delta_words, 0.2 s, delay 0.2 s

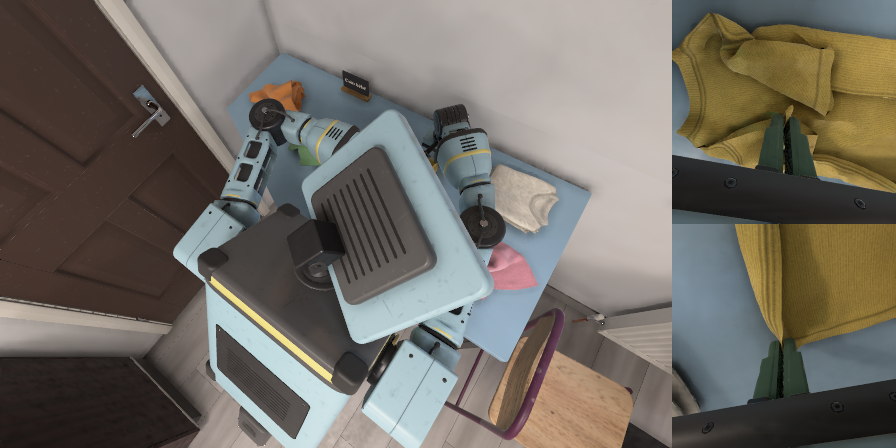R 236 885 575, 6 100 8, -81 0 59, 3. L 28 876 425, 1 100 0, 59 -1 81, 4. Base. Camera 1746, -10 92 38, 99 10 0

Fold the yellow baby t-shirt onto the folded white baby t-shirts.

R left 14 up 3 away 8 tipaway 1 tipright 1 open 2 L left 18 up 2 away 4 tipaway 0 open 1 B500500500
